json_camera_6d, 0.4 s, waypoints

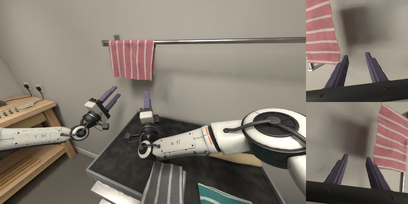R -27 -23 520, -6 -73 68, -12 -67 -73, 49. L -209 -56 576, 38 -71 60, 11 67 73, 46. Base. Head 15 28. Camera 1399, 0 -88 -47
{"right": {"position": [-0.027, -0.023, 0.520], "rotation": [-0.991, 0.125, 0.050, -0.121, -0.672, -0.731], "gripper": 0.049}, "left": {"position": [-0.209, -0.056, 0.576], "rotation": [0.920, 0.213, -0.328, 0.105, 0.672, 0.733], "gripper": 0.046}, "base": [0.000, 0.000, 0.000], "head": [0.263, 0.488]}

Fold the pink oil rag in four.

{"right": {"position": [-0.031, -0.066, 0.508], "rotation": [-0.966, 0.198, 0.163, -0.226, -0.356, -0.907], "gripper": 0.049}, "left": {"position": [-0.209, -0.100, 0.564], "rotation": [0.899, 0.283, -0.335, 0.226, 0.357, 0.906], "gripper": 0.045}, "base": [0.000, 0.000, 0.000], "head": [0.262, 0.488]}
